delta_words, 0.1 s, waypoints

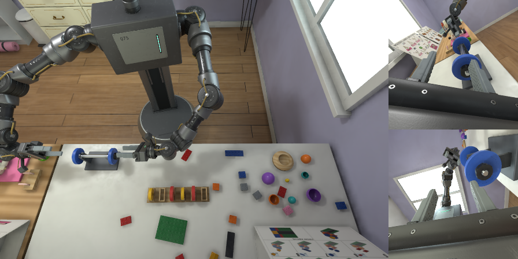R -664 799 293, 100 0 -1, 0 100 4, 60. L -345 799 290, -100 1 0, 1 70 72, 60. Base. Camera 1692, -2 90 45, 100 2 0

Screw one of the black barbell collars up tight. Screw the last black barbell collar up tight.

R left 2 up 6 tipnear 2 L right 2 up 5 near 1 tipaway 2 B500500499
